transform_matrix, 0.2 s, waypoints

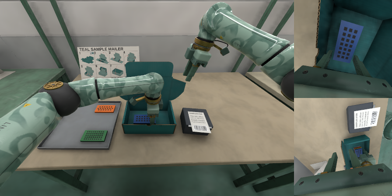R 630 -183 1038, 2 18 -98, -100 1 -2, 37. L 539 -24 850, 0 0 -100, 100 2 0, 66. Base. Head 0 41. Camera 193 0 1283, 76 0 -65, 0 -100 0
right matrix: -0.007 -1.000 0.021 0.630 -0.983 0.011 0.182 -0.183 -0.182 -0.019 -0.983 1.038; gripper: 0.037
left matrix: -0.024 1.000 0.002 0.539 1.000 0.024 0.003 -0.024 0.003 0.002 -1.000 0.850; gripper: 0.066
base: 0.000 0.000 0.000
head: 0.001 0.714

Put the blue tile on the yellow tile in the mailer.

right matrix: -0.009 -1.000 0.022 0.630 -0.983 0.013 0.181 -0.183 -0.181 -0.020 -0.983 1.038
left matrix: -0.027 1.000 0.003 0.539 1.000 0.027 -0.001 -0.023 -0.001 0.003 -1.000 0.850
head: -0.002 0.715
